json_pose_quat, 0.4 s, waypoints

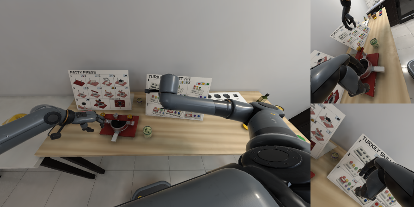R 532 -175 201, 1 1 -100, 95 -31 1, 34, tips 17 22 123, 26 72 124, 6 72 124, -13 41 66. L 485 214 133, 1 -1 -100, -34 94 -2, 34, tips 17 -22 124, 26 -72 125, 6 -72 124, -13 -40 66. Base. Camera 126 -22 644, 65 -18 -74, -27 -96 0
{"right": {"position": [0.532, -0.175, 0.201], "rotation": [0.000, 0.809, 0.588, 0.006], "gripper": 0.034, "thumb": [0.017, 0.022, 0.123], "index": [0.026, 0.072, 0.124], "middle": [0.006, 0.072, 0.124], "ring": [-0.013, 0.041, 0.066]}, "left": {"position": [0.485, 0.214, 0.133], "rotation": [0.004, -0.173, 0.985, -0.008], "gripper": 0.034, "thumb": [0.017, -0.022, 0.124], "index": [0.026, -0.072, 0.125], "middle": [0.006, -0.072, 0.124], "ring": [-0.013, -0.040, 0.066]}, "base": [0.000, 0.000, 0.000]}

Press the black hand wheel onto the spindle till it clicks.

{"right": {"position": [0.533, -0.175, 0.201], "rotation": [0.001, 0.809, 0.588, 0.005], "thumb": [0.017, 0.021, 0.123], "index": [0.026, 0.071, 0.124], "ring": [-0.013, 0.041, 0.067]}, "left": {"position": [0.485, 0.215, 0.133], "rotation": [0.004, -0.173, 0.985, -0.009], "thumb": [0.017, -0.021, 0.124], "middle": [0.006, -0.072, 0.125]}, "base": [0.000, 0.000, 0.002]}
